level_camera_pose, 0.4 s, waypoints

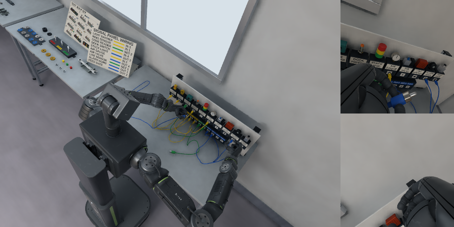R 457 1001 600, -22 26 94, 97 0 23, 14, tips 14 21 90, 14 58 92, 5 36 63, -9 34 55, -18 33 50. L 223 1062 779, 63 46 -62, -59 -23 -77, 3, tips 15 -29 90, 15 -51 91, 6 -38 53, -8 -36 46, -18 -36 42. Base. Camera 1390, 10 79 60, 99 -13 0
R614750400478526594597500523014t500500500i500500500m500500500r500500500l500500500 L556766445563546438441477423003t500500500i500500500m500500500r500500500l500500500 B500500500

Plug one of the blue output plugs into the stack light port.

Rt500499500r500500499 L556766445563546438441477423000t501495498i501504498
